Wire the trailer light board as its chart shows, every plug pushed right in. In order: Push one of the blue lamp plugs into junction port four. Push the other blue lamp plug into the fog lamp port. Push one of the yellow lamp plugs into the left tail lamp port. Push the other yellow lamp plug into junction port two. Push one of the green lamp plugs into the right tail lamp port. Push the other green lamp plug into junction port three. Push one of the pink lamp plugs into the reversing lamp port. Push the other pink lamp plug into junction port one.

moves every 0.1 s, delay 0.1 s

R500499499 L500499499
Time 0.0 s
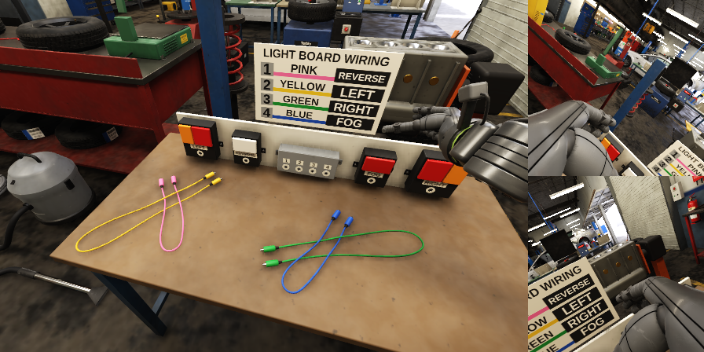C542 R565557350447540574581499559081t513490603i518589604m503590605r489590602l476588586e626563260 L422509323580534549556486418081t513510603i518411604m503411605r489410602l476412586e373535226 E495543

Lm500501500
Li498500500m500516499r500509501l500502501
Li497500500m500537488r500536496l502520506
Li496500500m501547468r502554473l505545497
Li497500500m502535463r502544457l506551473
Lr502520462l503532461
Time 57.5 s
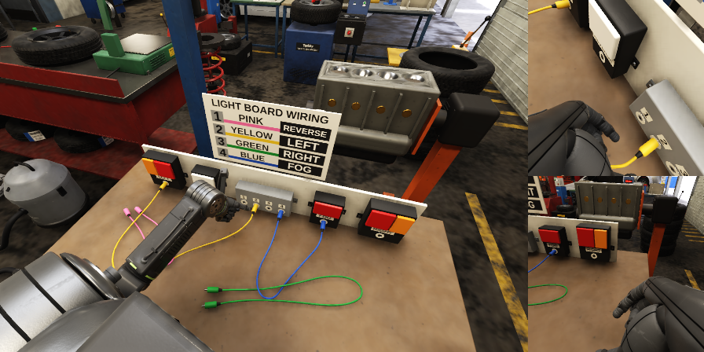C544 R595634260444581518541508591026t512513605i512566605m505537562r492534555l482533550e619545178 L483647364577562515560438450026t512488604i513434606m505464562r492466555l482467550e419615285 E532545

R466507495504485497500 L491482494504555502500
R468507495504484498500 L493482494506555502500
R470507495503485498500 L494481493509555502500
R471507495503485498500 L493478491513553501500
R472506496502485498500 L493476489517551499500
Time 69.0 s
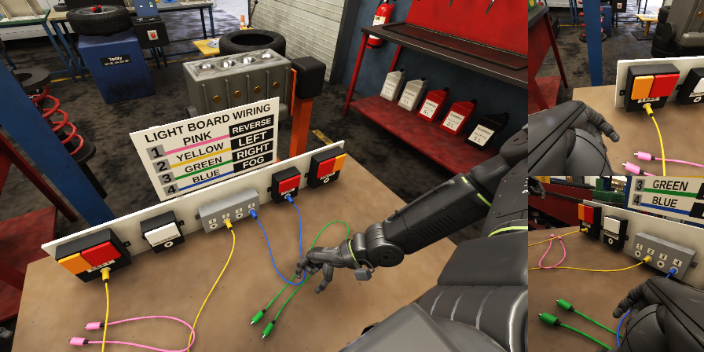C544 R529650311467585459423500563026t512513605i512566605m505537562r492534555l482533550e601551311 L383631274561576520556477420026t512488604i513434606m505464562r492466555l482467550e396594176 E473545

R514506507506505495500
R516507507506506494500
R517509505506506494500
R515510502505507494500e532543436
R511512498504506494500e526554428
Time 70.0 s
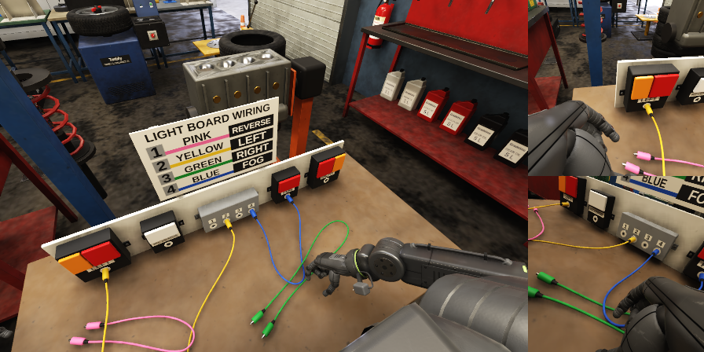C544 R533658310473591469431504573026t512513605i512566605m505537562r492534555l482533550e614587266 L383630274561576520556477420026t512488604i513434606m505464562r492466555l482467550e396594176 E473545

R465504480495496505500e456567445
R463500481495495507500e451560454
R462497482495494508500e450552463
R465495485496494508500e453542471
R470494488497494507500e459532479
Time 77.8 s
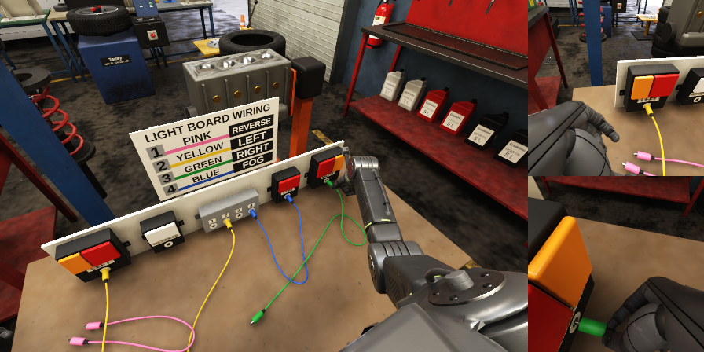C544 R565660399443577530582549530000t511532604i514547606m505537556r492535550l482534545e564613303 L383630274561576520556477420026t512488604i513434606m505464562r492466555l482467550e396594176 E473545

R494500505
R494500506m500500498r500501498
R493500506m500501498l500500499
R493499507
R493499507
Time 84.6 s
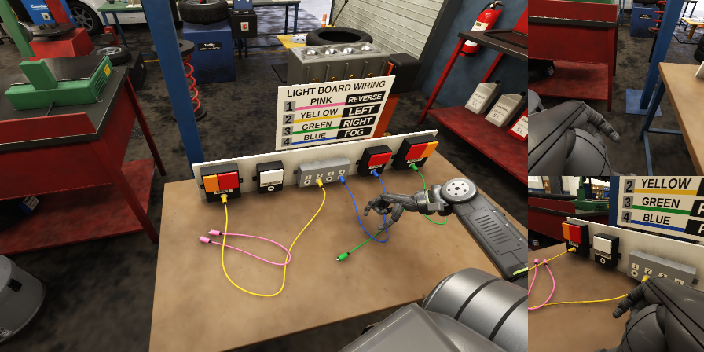C544 R577639349447580472452499588026t513513605i512566605m505536562r492534556l482533550e608597268 L383631274561576520556477420026t512488604i513434606m505464562r492466555l482467550e396594176 E473545

R494523493
R492534491
R491541490499501500500
R491543490
R492537491
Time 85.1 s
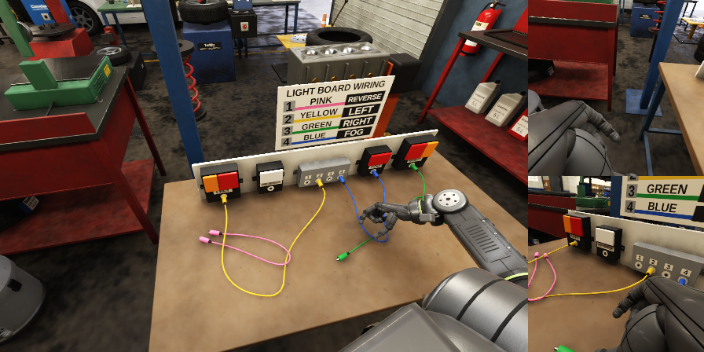C544 R575651346447580472452499588026t513513605i512566605m505536562r492534556l482533550e604602267 L383631274561576520556477420026t512488604i513434606m505464562r492466555l482467550e396594176 E473545

R494528493
R496516495
R498508497
hold
hold
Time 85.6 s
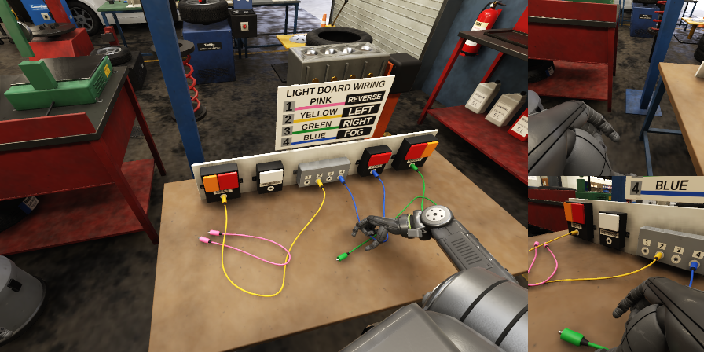C544 R573660344447580472453500588026t513513605i512566605m505536562r492534556l482533550e601605267 L383631274561576520556477420026t512488604i513434606m505464562r492466555l482467550e396594176 E473545

hold
hold
R496506497t500505500i500495500
R491513495
R486519492500500499500t500505500i500494500
R483522491t500505500i500494500
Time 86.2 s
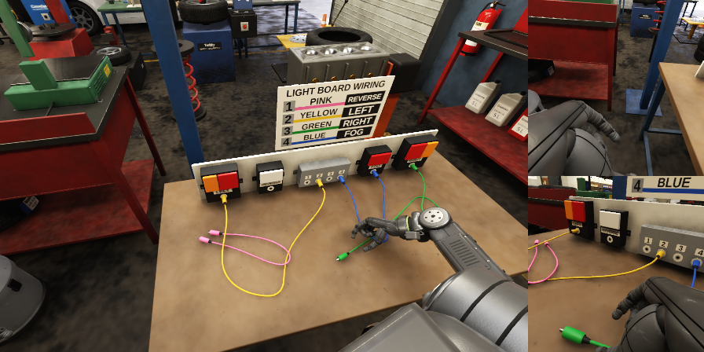C544 R571662344447580472453500588020t513517605i513562605m505536562r492534556l482533550e600607266 L383631274561576520556477420026t512488604i513434606m505464562r492466555l482467550e396594176 E473545

R484521490t500505500i500494500
R487518492t500505500i500494500
R491513494t500505500i501494500
R495508497t500505500i501494500
R497505498t500505500i501494500
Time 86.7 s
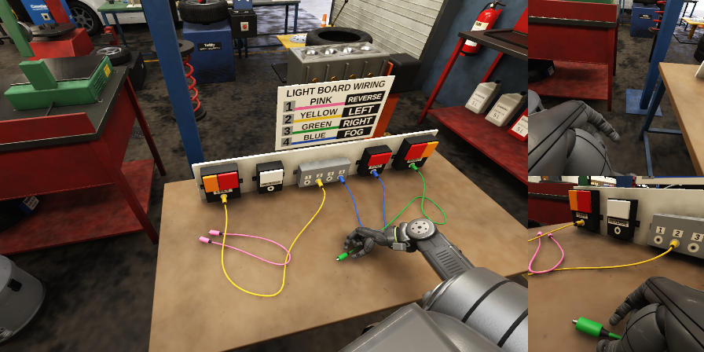C544 R566670341448580472453500588009t513524605i513553606m505536562r492534556l482533550e597610265 L383631274561576520556477420026t512488604i513434606m505464562r492466555l482467550e396594176 E473545

Rt499506500i500494500
Rt499506500i500494500
Rt499506499i500494499
Rt499507499
Rt499506498i501494498m500500499r500500499
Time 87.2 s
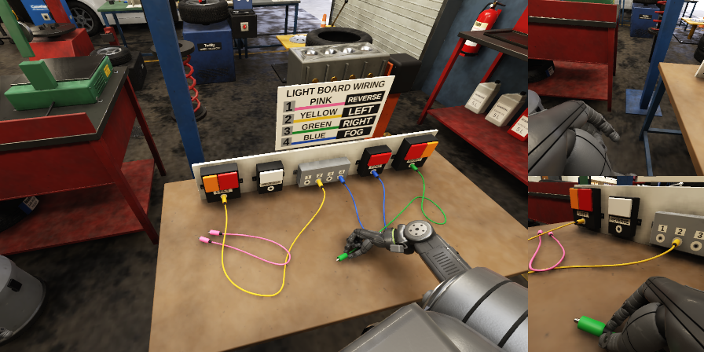C544 R565670341448580472453500588000t514529605i513546606m505536562r492534556l482533550e597610265 L383631274561576520556477420026t512488604i513434606m505464562r492466555l482467550e396594176 E473545

Rt499507498i501493498m500500498r500500498l500500498
Rm500500497r500500497
R500500499t499508498i501492498m500500497l501500498
R500497500m500500497r500500498l501500498
R500492500500501500500
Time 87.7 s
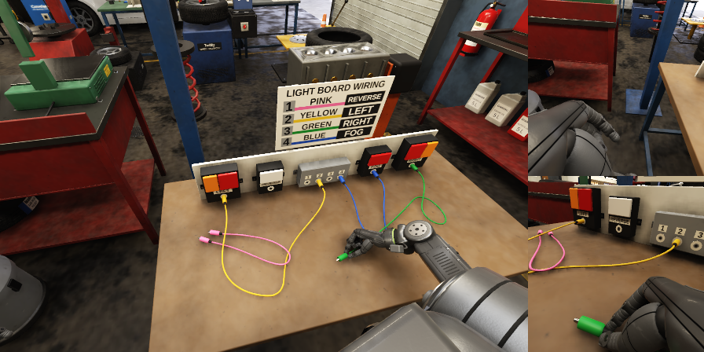C544 R565670340448580472453500588000t514530605i514546606m505537559r492534553l482533548e597610265 L383631274561576520556477420026t512488604i513434606m505464562r492466555l482467550e396594176 E473545

R501482504500506500500m500500498r500501498
R502474509500513499500l500501499e512489488
R503469516499524499500
R504469523498534499500
R504475528497542500500
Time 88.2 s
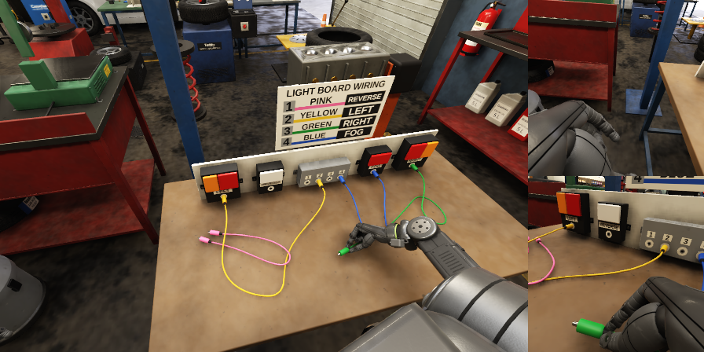C544 R566663344445581480468502595000t513529605i514545606m505537557r492535551l482534546e601606260 L383631274561576520556477420026t512488604i513434606m505464562r492466555l482467550e396594176 E473545

R503481531496547501500e499502486
R503487533497550501500e483517489
R503490535497552502500e463534493
R503492537497552502500e444545501
R503493538496553503500t500510497i501492497
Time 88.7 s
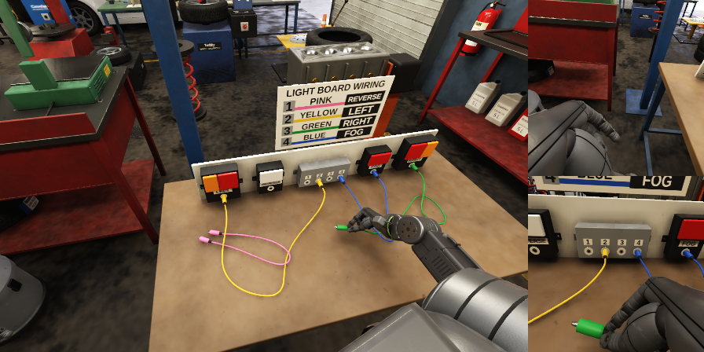C544 R567656358442580511530508595000t513529605i514545606m505537557r492535551l482534546e593613257 L383630274561577520556477420026t512488604i513434606m505464562r492466555l482467550e396594176 E473545

R503494540495553504500
R502494542495553505500
R501496543495552506500
R500498545495549506500e429513556
R498504545496543506500e445501558
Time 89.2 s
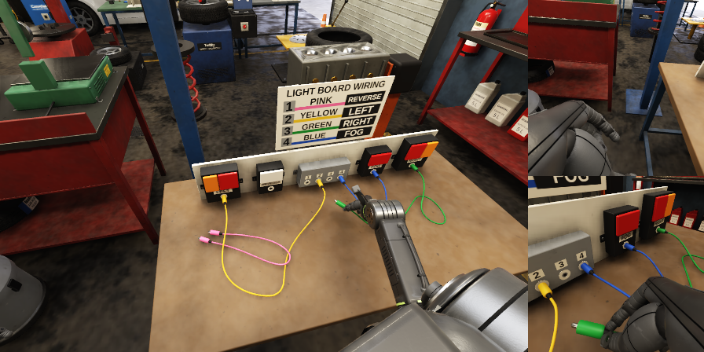C544 R569654373454579541580517558000t512530605i514545606m505537557r492535551l482534546e570626266 L383631274561577520556477420026t512488604i513434606m505464562r492466555l482467550e396594176 E473545

R495510545497536505500e457493557
R494515541498526504500
R492517535498517503500
R493514526499510501500
R495510518
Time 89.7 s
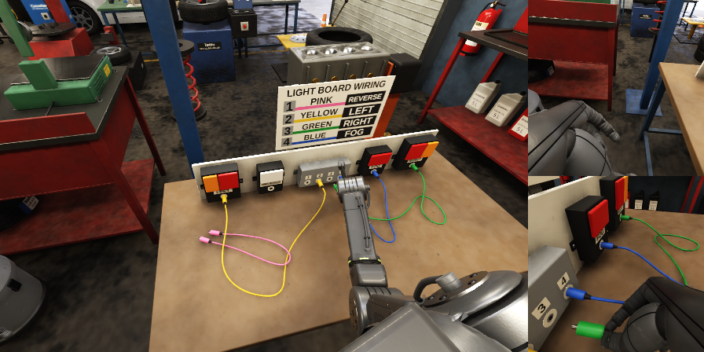C544 R568659392471578556596525515000t512530605i514545606m505537557r492535551l482534546e552623289 L383631273561576520556477420026t512488604i513434606m505464562r492466555l482467550e396594175 E473545

R497505510
Rt501508498i501492498
hold
hold
hold
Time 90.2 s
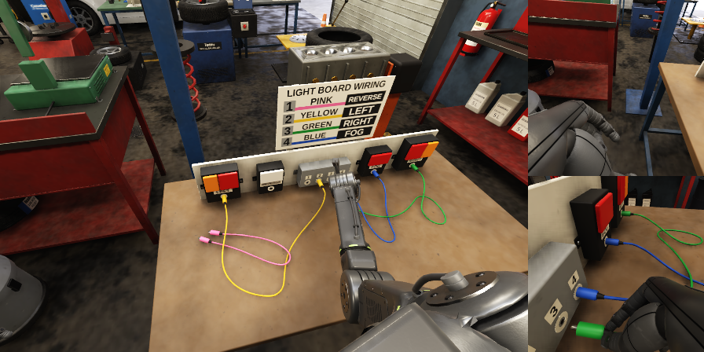C544 R567661395473578556596525512000t511530605i514545606m505537557r492535551l482534546e551622292 L383631273561576520556477420026t512488604i513434606m505464562r492466555l482467550e396594176 E473545

hold
R500500501499503500500
R499499502497506500500
R498499504496508500500
R498499504496508499500
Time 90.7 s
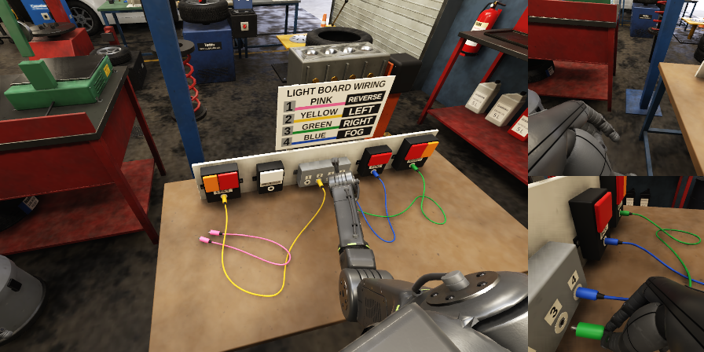C544 R567661396475579556596525508000t511530605i514545606m505537557r492535551l482534546e549621294 L383631273561576520556477420026t512488604i513434606m505464562r492466555l482467550e396594176 E473545

R498499505497506499500
R499499505
R500499506499502500500
R500499505
R500499505
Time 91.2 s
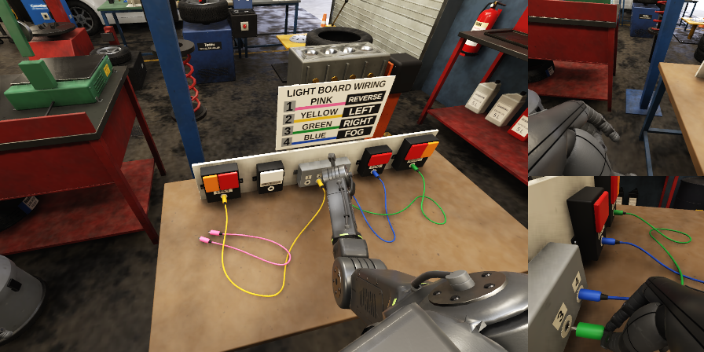C544 R566661398479581555597524501000t511530605i514545606m505537557r492535551l482534546e548619298 L383631273561576520556477420026t512488604i513434606m505464562r492466555l482467550e396594175 E473545

R499499504
hold
hold
hold
R500499503t503510497i502490497
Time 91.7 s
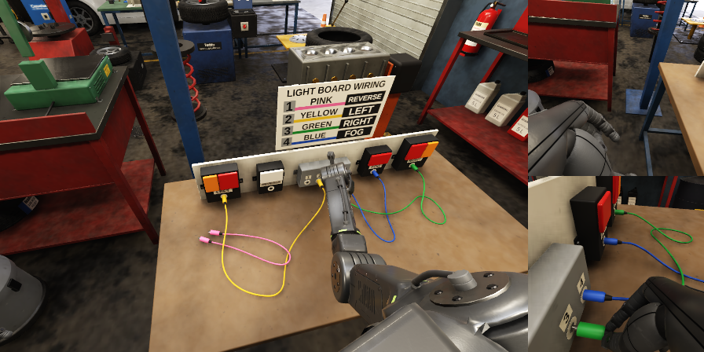C544 R566661399479581555597525500000t511530605i514545606m505537557r492535551l482534546e547618300 L383631274561576520556477420026t512488604i513434606m505464562r492466555l482467550e396594176 E473545

R499498505t503514496i503486495m500501499r499500499l500500499
R498498506t503517494i503483493m500501498r499500498
R497498507t504518493i502481492m500500498l500500498
R496499508m500500498r500501498
R496500509m500500498l500501498
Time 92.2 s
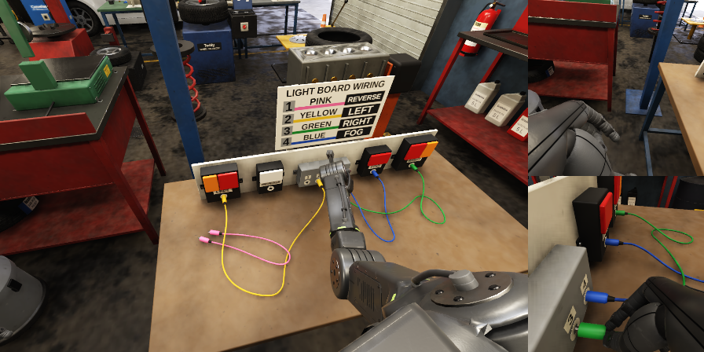C544 R565660401479581554597525500000t509532604i514546606m505537555r491535549l482534544e546617302 L383630274561576520556477420026t512488604i513434606m505464562r492466555l482467550e396594176 E473545

R496500509t505517494r500501498
R496500509
R497500509
R498500506
hold
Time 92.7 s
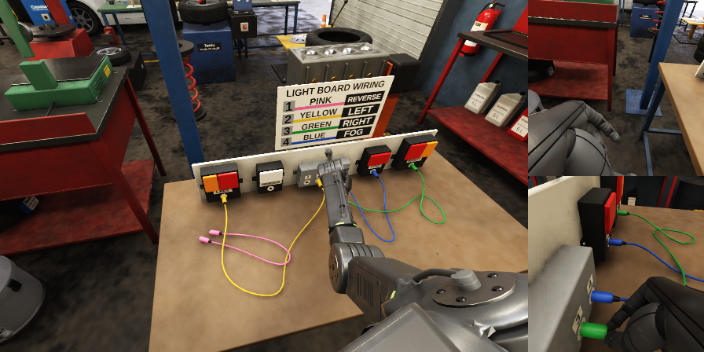C544 R564660403480582554597524500000t509533604i513546606m505537553r491536547l482535543e546616304 L383630274561576520556477420026t512488604i513434606m505464562r492466555l482467550e396594177 E473545

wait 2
R498500502t505513495i503483493
R499500499t505500499i501497498m500500504r500500501l500500502
R500500497t504485500i499515500m500498506r500499505l501498506
R500500497t503480501i498519499m500499507r500498508
R501498496t502480500i499519498m500500505l500499503
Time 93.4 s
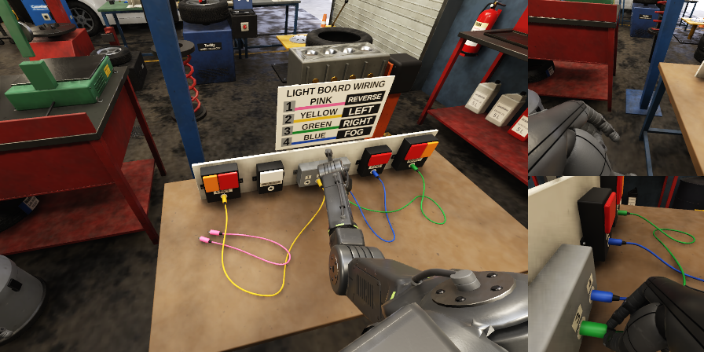C544 R564660402479581554597525500006t512526604i513554606m505536558r492535550l482533546e546617302 L383631274561576520556477420026t512488604i513434606m505464562r492466555l482467550e396594176 E473545

R502495494t500490500i499509499l500500501
R504489492t500497500i500502500m500501502l500500501
R505483489501498500500m500500501
R506477487501493500500l500500501
R505472483501486500500
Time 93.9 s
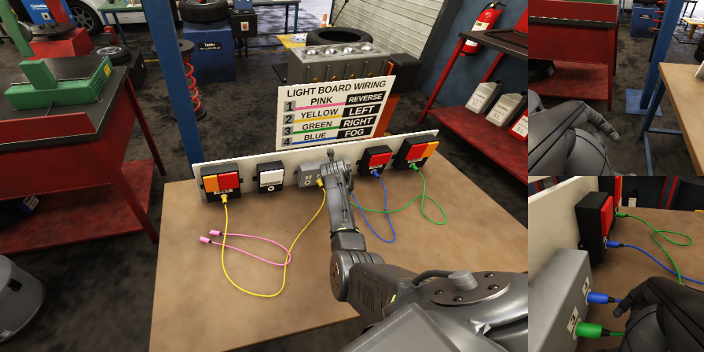C544 R565657399479581555597525502026t513512605i512566606m505537562r491534555l482533549e547619298 L383631273561576520556477420026t512488604i513434606m505464562r492466555l482467550e396594175 E473545

R498473479501476499500
R487477475501468499500e525514468
R469485471502463499500e523514465
R453492469502462499500e518513464
R439497467503463499500e510512464
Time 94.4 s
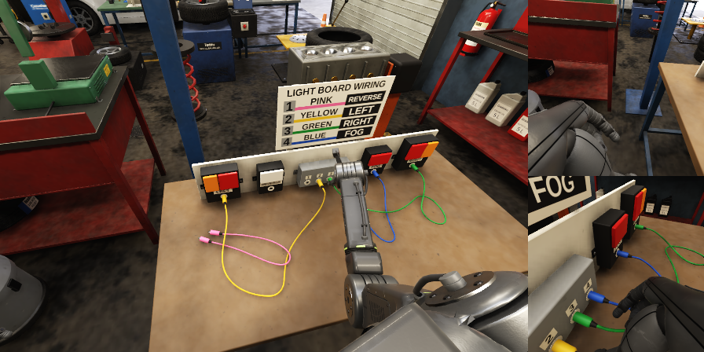C544 R560648390462581545591523536026t513513605i512566606m505536562r491534555l482533550e555624286 L383630273561576520556477420026t512488604i513434606m505464562r492466555l482467550e396594176 E473545

R432500466503465499500e508509467
R428502464503467499500e514506471
R426503463504469499500e513504475
R426503463504472499500e506504477
R425503463505475499500e505503483
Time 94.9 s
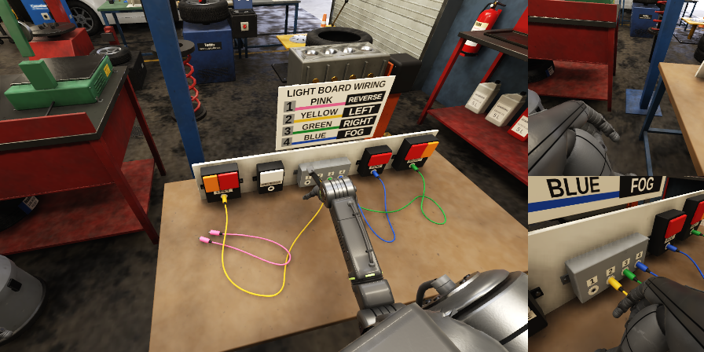C544 R533648376448580528566518573026t513513605i513566606m505536562r491534555l482533550e559627274 L383631274561576520556477420026t512488604i513434606m505464562r492466555l482467550e396594176 E473545

R425503463505477499500e503502487
R425503463505480499500e499502489
R425503463506482500500e498501494
R425503462506485500500e492502495
R425503462507487500500e490502499
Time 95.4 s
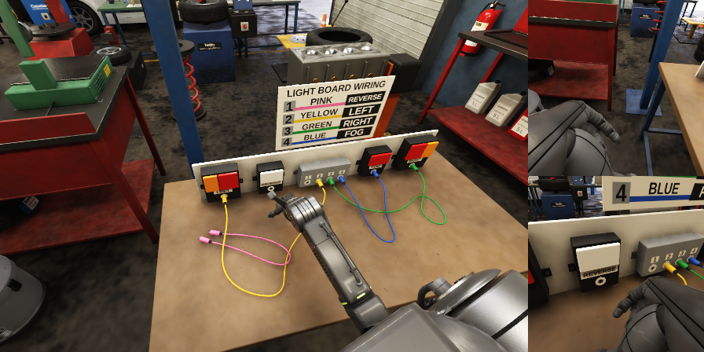C544 R503649362443580518544510589026t513513605i513566606m505536562r491534555l482533550e558628270 L383631274561576520556477420026t512488604i513434606m505464562r492466555l482467550e396594176 E473545

R426504463507489500500e488501505
R431507467507492500500e487500510
R439512472507494500500e488498516
R451520481505496500500e489498517
R464524489e490497518
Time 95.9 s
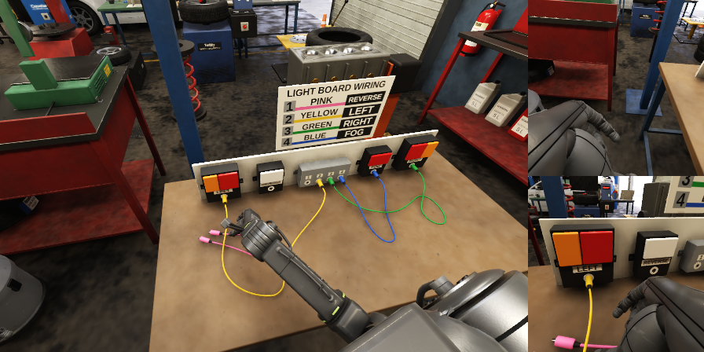C544 R476652349442579519533501594026t513513605i513566606m505536562r491534555l482533550e553628274 L383631274561576520556477420026t512488604i513434606m505464562r492466555l482467550e396594176 E473545

R476524496502499500500e492497516
R486520499e496497514
hold
R498506500
R500502500
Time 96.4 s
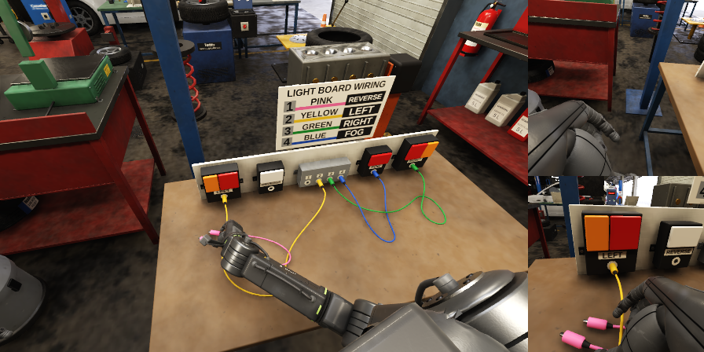C544 R467660348442579520532499595026t513513605i513566606m505536562r491534555l482533550e551627278 L383631274561576520556477420026t512488604i513434606m505464562r492466555l482467550e396594176 E473545

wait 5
R502499500
hold
R502500501
hold
hold
